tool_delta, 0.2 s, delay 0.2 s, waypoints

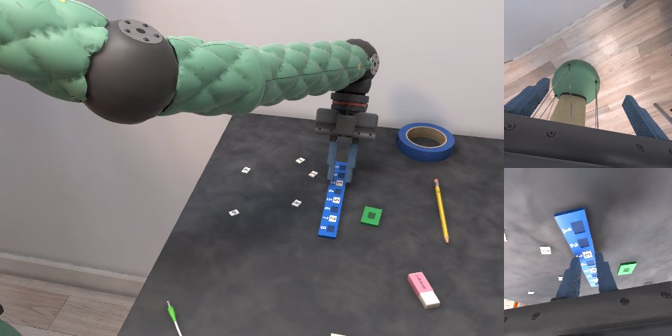R 154 605 804, -12 87 -47, 97 1 -24, 22. L -473 326 969, -1 100 0, 59 0 -81, 110. Camera 1390, -1 59 81, 100 2 0

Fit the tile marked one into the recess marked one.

R497500497500500500500 L500500500500500500500
